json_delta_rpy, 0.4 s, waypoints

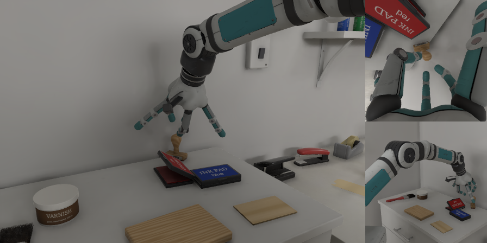R 570 642 979, 36 32 -87, 82 34 47, 41, tips 0 -28 147, 112 -36 130, 17 23 146, -17 23 146, -112 -36 130. Camera -162 411 1202, 92 28 -27, 29 -96 0

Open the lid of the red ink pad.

{"arm": {"position": {"x": -32.5, "y": 2.0, "z": 4.8}, "rotation": {"roll": 0.9, "pitch": 0.5, "yaw": -16.6}, "grip": 0.17, "thumb": {"thumb_x": 0.0, "thumb_y": 9.3, "thumb_z": -3.8}, "index": {"index_x": -4.4, "index_y": 1.4, "index_z": 4.0}, "middle": {"middle_x": -4.9, "middle_y": -6.7, "middle_z": -2.9}, "ring": {"ring_x": 4.8, "ring_y": -6.7, "ring_z": -2.9}, "little": {"little_x": 2.7, "little_y": 0.9, "little_z": 2.6}}}
